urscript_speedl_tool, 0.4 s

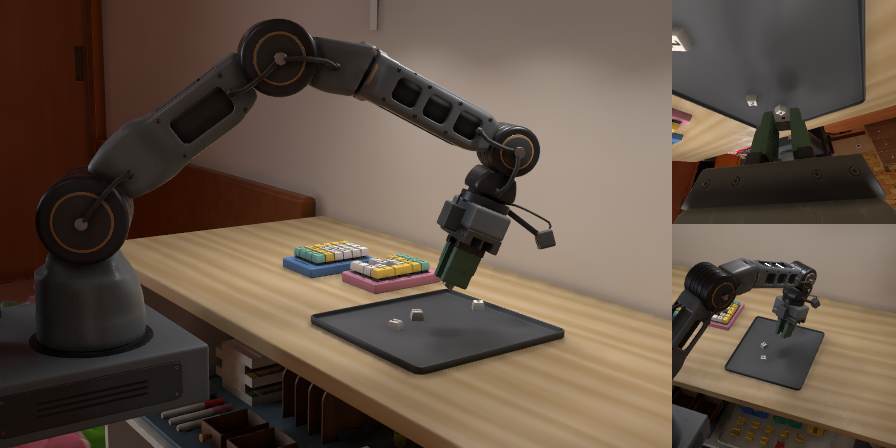R 167 322 1196, -37 93 -8, 21 0 -98, 17. Base. Camera 407, 0 21 98, 100 -2 0

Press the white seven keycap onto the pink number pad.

speedl(in_tool([0.000, 0.005, 0.005, -0.96, -0.52, -1.67]), a=5)
rq_move(215)
set_base([0.000, 0.000, 0.000])
